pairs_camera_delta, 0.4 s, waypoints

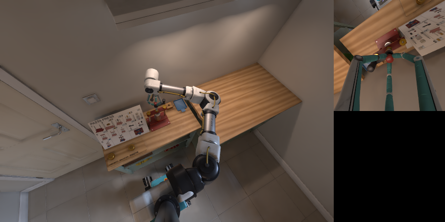R -88 -58 1043, 1 49 87, -82 -50 28, 18, tips 0 -15 198, 13 8 199, -14 8 199. Camera 1212, 0 -49 -87

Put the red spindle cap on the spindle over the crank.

position x=+2 y=-1 z=-3 rotation rx=-0.1 ry=+0.0 rz=-0.1 grip=-14 thumb thumb_x=+0 thumb_y=+8 thumb_z=-2 index index_x=-12 index_y=-7 index_z=-5 middle middle_x=+13 middle_y=-7 middle_z=-5
